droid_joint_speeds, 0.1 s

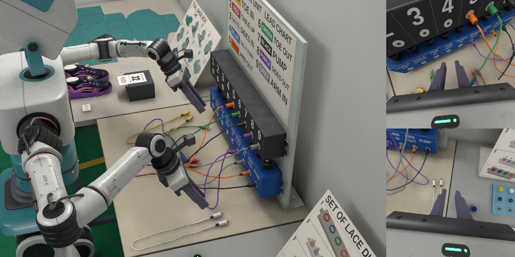R joints 128 88 -120 128 -104 73 -138, 450 -379 1022, 50 0 -87, -2 -100 0, 26. L joints 73 34 -64 100 61 -78 40, 593 87 1013, 49 -29 -82, -37 -92 10, 26. Torso joints 382. Base. Camera 144 -1413 2047, 22 78 -58, 96 -28 -2

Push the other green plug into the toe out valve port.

[0.01, 0.00, 0.01, 0.00, 0.01, 0.01, 0.00, 0.79, -0.39, 0.69, -0.13, 0.03, 0.14, 0.92, -0.99, 0.79, -0.003, 0.000, 0.000, 0.00]
